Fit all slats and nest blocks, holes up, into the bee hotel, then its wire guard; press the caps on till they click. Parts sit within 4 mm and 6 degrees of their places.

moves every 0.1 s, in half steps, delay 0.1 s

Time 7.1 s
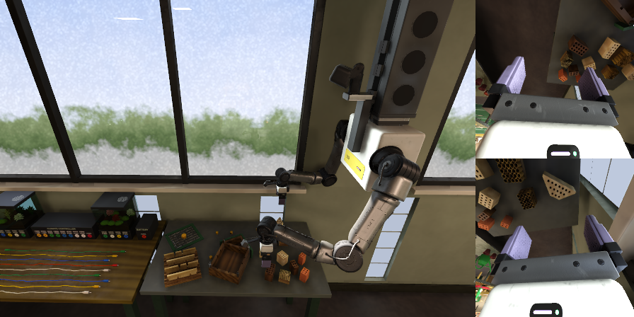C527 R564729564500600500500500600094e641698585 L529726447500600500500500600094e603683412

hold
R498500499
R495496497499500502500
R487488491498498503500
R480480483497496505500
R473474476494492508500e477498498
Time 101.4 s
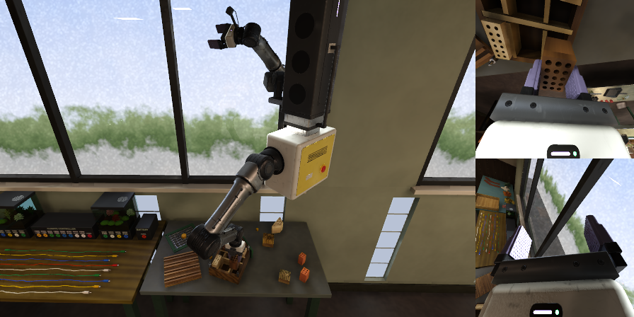C527 R468493549407501537529441575094e557543576 L493762475500600500594500467042e465669414

L500528500
L502534501
L500534500
L500536500
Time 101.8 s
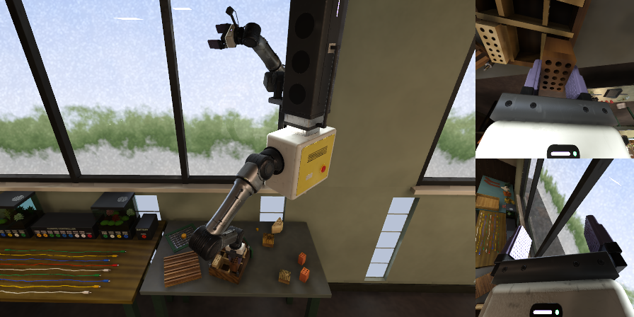C527 R468493549407501537529441575094e557543577 L493766475500600500594500467042e467671415

L500538500
L500540500
L500542500
L500532500
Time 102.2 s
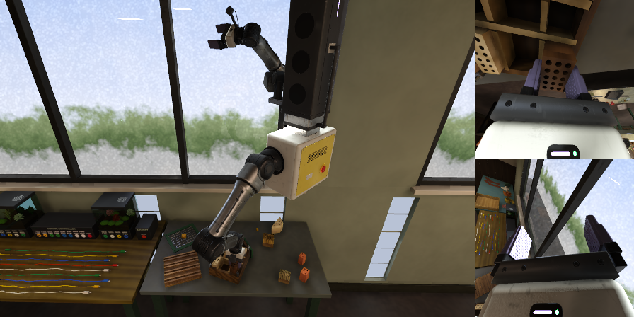C527 R468493549407501537529441575094e557543576 L493775475500600500594500467042e469676417

L500520500500502500510
L498508499500500500506
L500502500500500500500
hold
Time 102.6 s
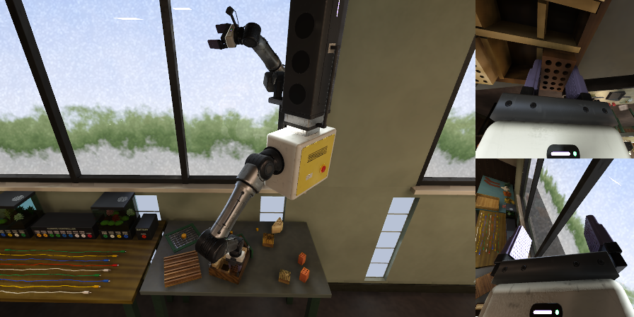C527 R468493549407501537529441575094e557543576 L493780475500600500594500467042e471679418

hold
hold
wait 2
L500484500
L500464500
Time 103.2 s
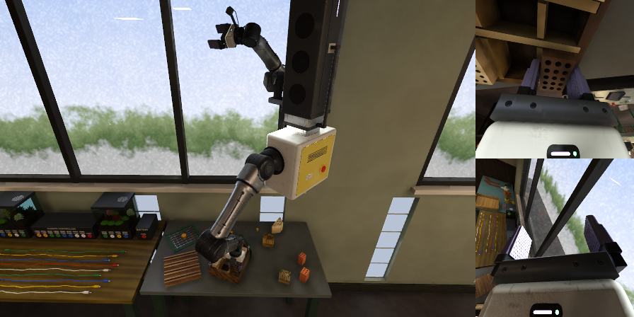C527 R468493549407501537529441575094e557543577 L493780475500600500594500467048e471679418

L504434501
L518416503500502500500
L547418509500506500500
L577436516500510500491
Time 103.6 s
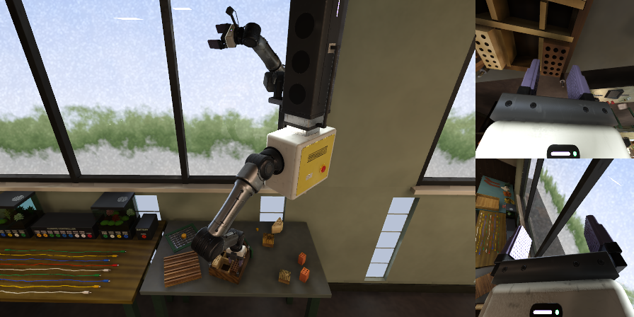C527 R468493549407501537529441575094e557543577 L494767475500600500594500466048e468673415

L600462522500512500500
L609482524500514500500e548554515
L610496525500514500500
L609504526500514500500
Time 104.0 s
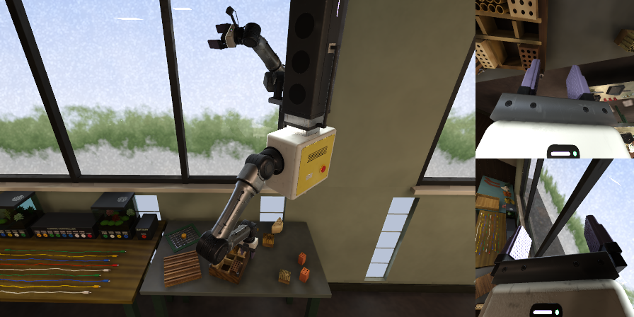C527 R468493549407501537529441575094e557543577 L513758479500600500591500458044e474678416

L611512523500514497500
L610514522501514498500
L607514522500514500500
L610516525500514500500
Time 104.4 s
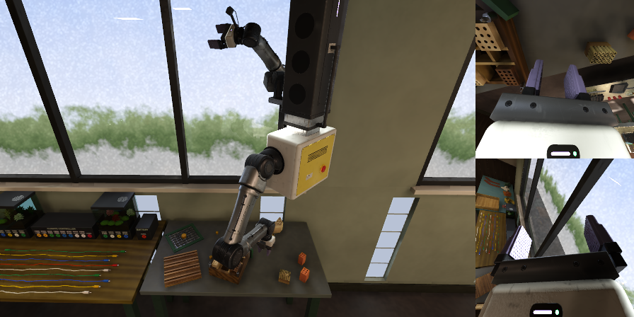C527 R468493549407501537529441575094e557543577 L536760485500600500586500449039e489691421

L609516526500514500500
L607516522500514500500
L608516521500514500500e576536545
L607520522500514500500
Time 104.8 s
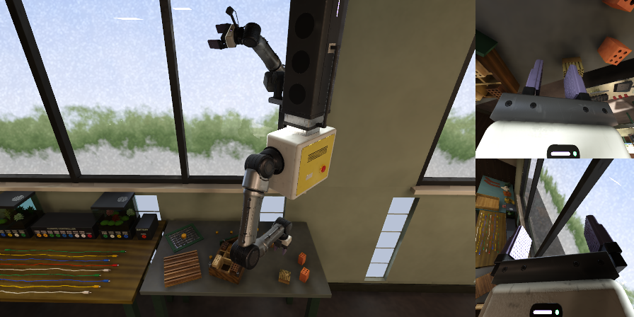C527 R468493549407502537529441575094e557543577 L561764491500600500580500440039e511703431

L606524524500514500500
L604526523498514499500
L589532520498512499500
L570536516501510498500
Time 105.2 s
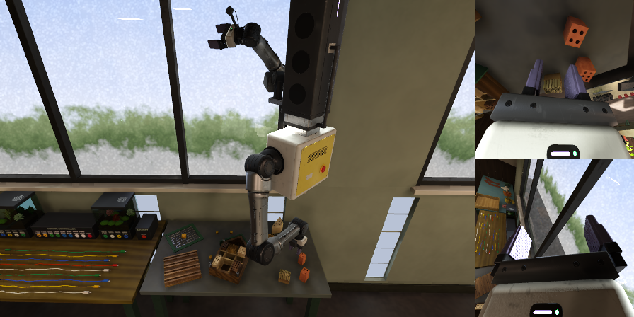C527 R468493549407502537529441575094e557543576 L581768495499600500574500433039e524707439

L540534506
L516528502
L500516500
hold
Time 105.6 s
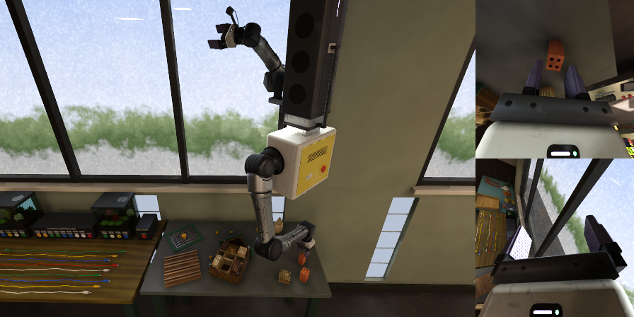C527 R468493549407502537529441575094e557543576 L591775497500600500571500429039e531708445

hold
L500510500
L500520500
L500528500
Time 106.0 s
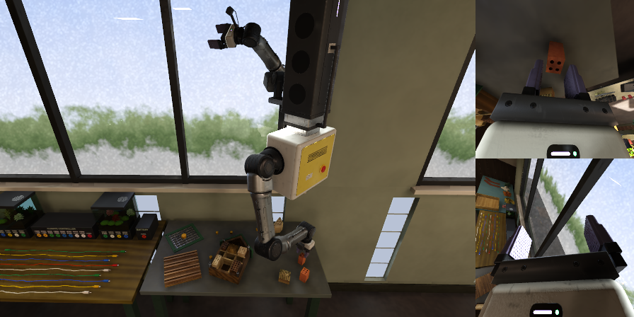C527 R468493549407501537529441575094e557543576 L591777497500600500571500430039e531708445

L498532499
L499528502
L499520502
hold
